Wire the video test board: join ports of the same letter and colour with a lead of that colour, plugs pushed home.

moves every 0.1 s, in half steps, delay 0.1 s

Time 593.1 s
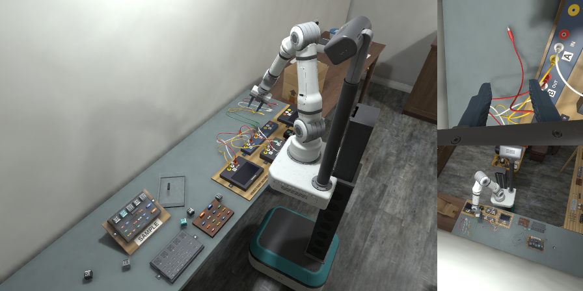C542 R538759614464592517585539466044e581630555

R471554526520518484500
R478564521518518480500
R482568520516516475500
R483566517516516473500
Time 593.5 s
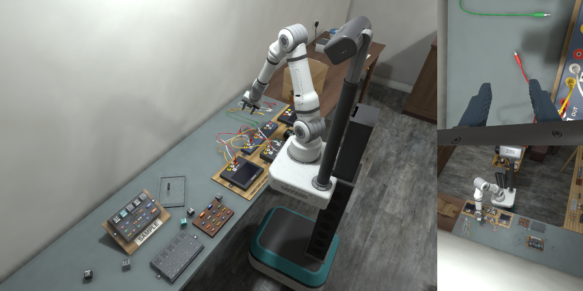C542 R532771619480592534585534460044e567637564

R486562514515514471500
R486560514515514471500
R486558514516514473500
R486556514516512473500
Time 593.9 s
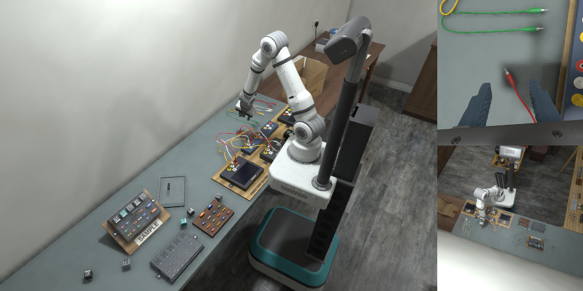C542 R529785622504589545586519454044e549649571

R486554514514514474500
R486552514513514472500
R487550511514514474500
R488546509512514476500
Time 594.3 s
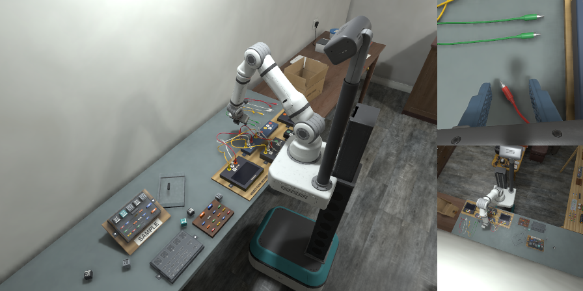C542 R526797625527581552584507446044e533665574

R492534507508512482500
R495522504505508490500
R496512501502504495500
R498504501501500497500
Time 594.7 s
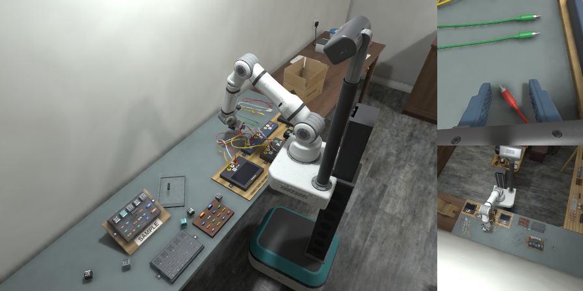C542 R525804627540574554580500440044e527674575

hold
hold
hold
R502502499500500500485
R501510502
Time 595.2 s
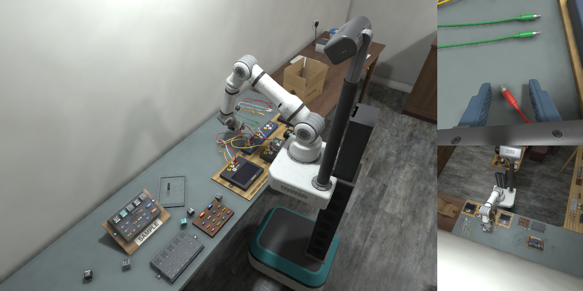C542 R524804627540574554580500440044e527674575

R500520504501498502500
R500528504
R500532504498498501500
R499532503498498501500
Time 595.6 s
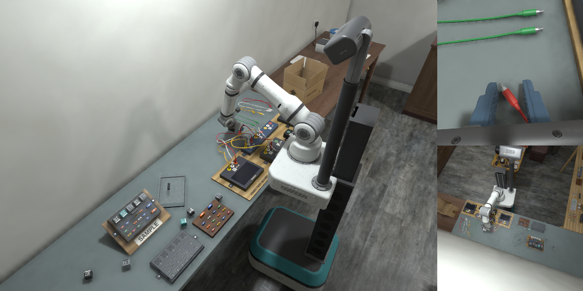C542 R524809628540574554581500441029e525679577

R499526503
R500518500
R500512500
hold
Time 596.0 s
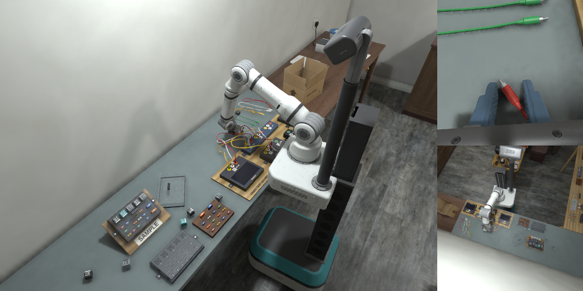C542 R524814628539575554581500441029e524682578

hold
R500504500500500500471
hold
hold
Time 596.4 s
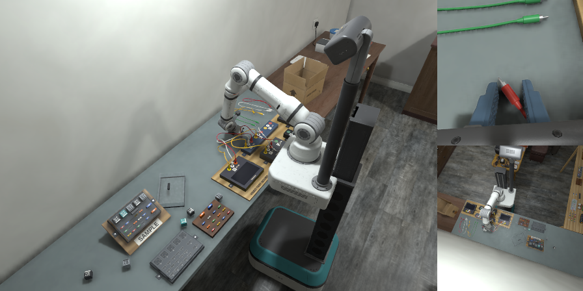C542 R524814628539574554581501441019e523682578

hold
hold
hold
hold
hold
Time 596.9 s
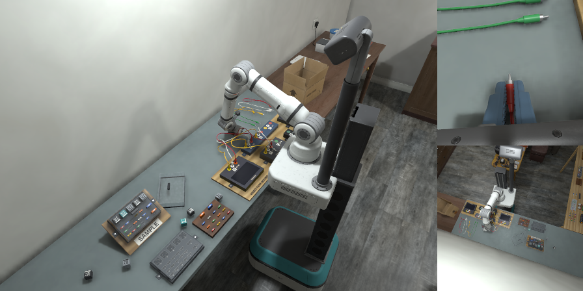C542 R524814628539574554581501441009e523682578

R502494499
R502480499
R502458499499500503500
R504440499498500507500
R510428498496500517500
